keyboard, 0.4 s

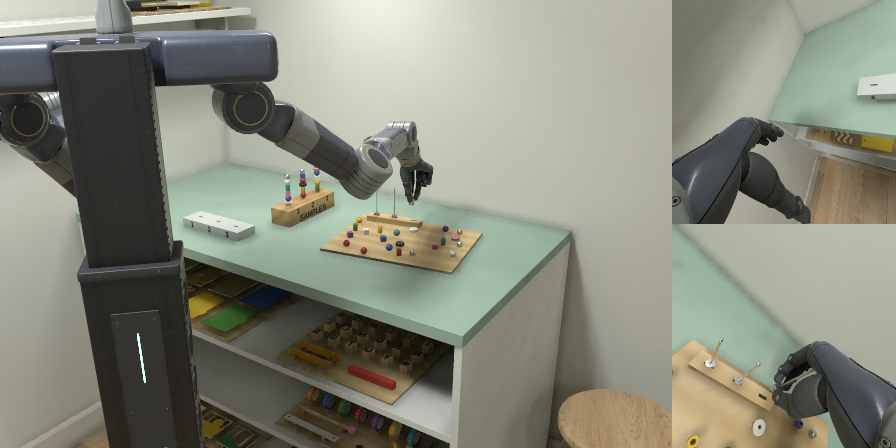R 197 587 1730, 2 100 2, 46 -2 89, 6, tips 16 37 124, 24 60 125, 6 57 125, -10 42 57, -22 41 53. L -641 464 1595, 0 100 0, 17 0 -99, 96, tips 15 12 123, 21 -106 124, 4 -106 125, -13 -107 122, -28 -104 102. Base. Camera 683, -1 36 93, 100 2 0

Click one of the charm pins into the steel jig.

R> a28 r50 w3 k1 e1 l1 x6 thumb -1 -1 0
